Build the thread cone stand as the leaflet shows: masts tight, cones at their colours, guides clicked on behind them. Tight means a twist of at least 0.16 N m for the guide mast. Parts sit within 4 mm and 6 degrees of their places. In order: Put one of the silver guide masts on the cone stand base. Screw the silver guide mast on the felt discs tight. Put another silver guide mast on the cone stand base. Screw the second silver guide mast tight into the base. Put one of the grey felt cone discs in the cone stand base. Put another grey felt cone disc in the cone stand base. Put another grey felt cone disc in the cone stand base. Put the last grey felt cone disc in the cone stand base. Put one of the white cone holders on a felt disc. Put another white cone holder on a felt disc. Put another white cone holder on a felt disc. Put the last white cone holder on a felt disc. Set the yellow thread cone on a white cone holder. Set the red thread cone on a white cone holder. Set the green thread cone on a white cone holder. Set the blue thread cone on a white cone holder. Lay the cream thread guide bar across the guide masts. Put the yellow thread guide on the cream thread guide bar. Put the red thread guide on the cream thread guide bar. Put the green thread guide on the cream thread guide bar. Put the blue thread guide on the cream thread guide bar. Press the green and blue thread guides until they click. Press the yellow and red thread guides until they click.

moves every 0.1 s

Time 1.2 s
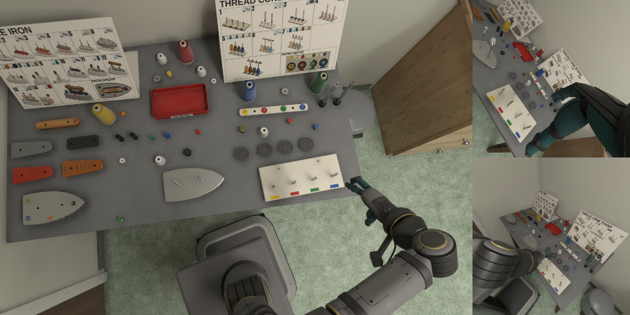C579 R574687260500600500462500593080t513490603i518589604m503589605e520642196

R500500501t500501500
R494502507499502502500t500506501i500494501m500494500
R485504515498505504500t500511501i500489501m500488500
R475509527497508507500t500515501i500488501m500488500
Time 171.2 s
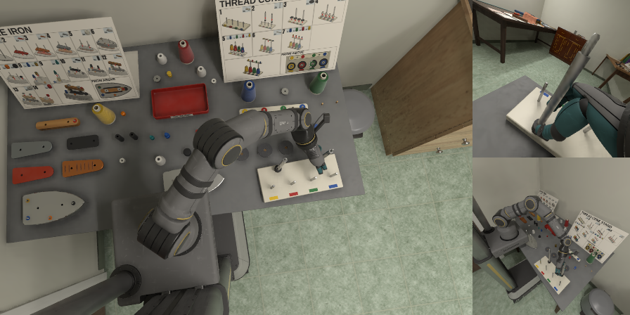C579 R570757300536593510528500404038t513514604i518565605m503565605e491664290

R500533500500489500500
R500526499500491500500
R500516500
R499508500
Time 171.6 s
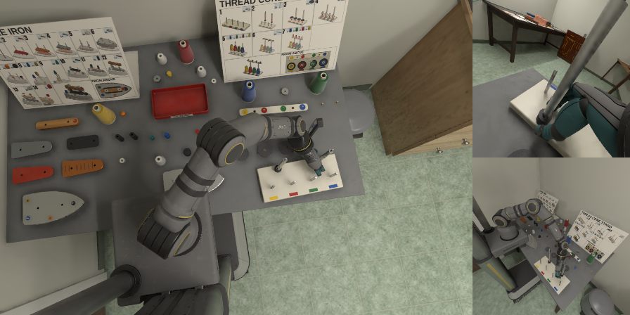C579 R570765300535593513537500407038t513514604i518565605m503565605e492668291

hold
hold
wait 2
Rt500503500i500497500m500497500
Rt500506500i500495500m500495500
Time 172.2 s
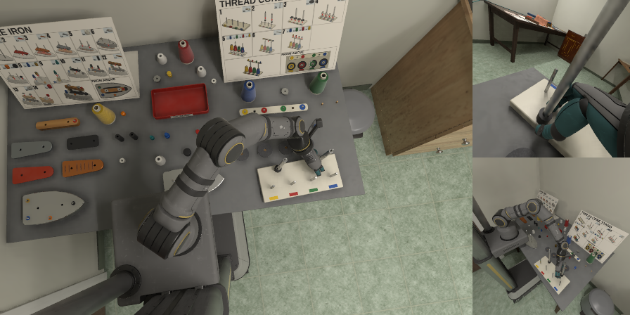C579 R570765300535593514537500407036t513515604i518564605m503564605e492668291

Ri500495500m500495500
Rt500504500i500495500m500495500
R500500501t500504500i500495500m500495500
Ri500495500m500495500
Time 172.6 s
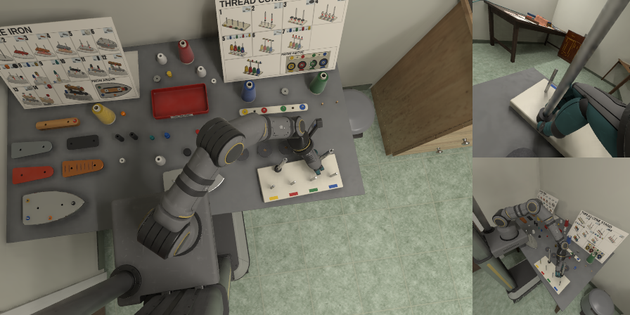C579 R570765300535593514537500407024t513520604i518557605m503557605e492668291

Rt500504500i500495500m500494500
Rt500499500i500495500m500494500
Ri500500499m500494500
Rt500502499i500498499m500499499
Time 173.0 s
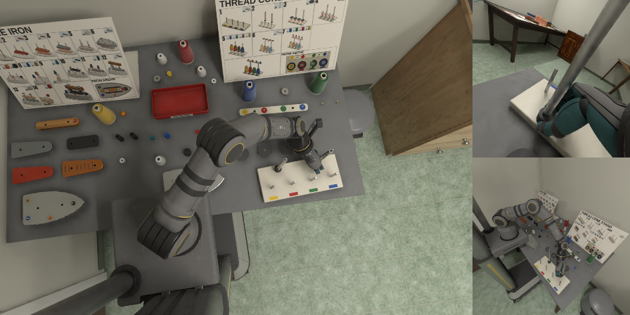C579 R570765300535593514537500407021t513520605i518555605m503552606e492668291

R500500501t501515496i500491497m500497498
Rt503526491i499483494m500493496
Rt504532487i499478492m501490495
Rt504530487
Rm501490495
R501499500500503500500i498479491
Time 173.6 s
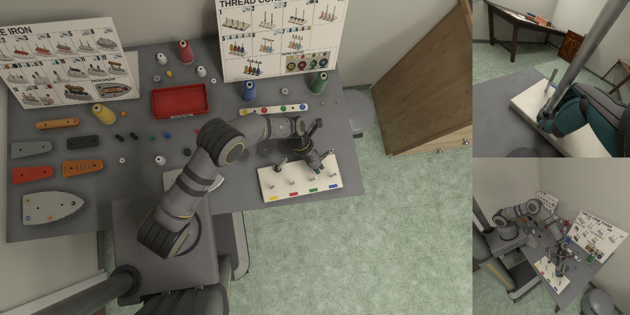C579 R570765300535593514537500407017t513524604i520554606m504552605e492668291

R501499501500510500500
R501499501500517500500
R500499501500521500500
R500499501500522500500
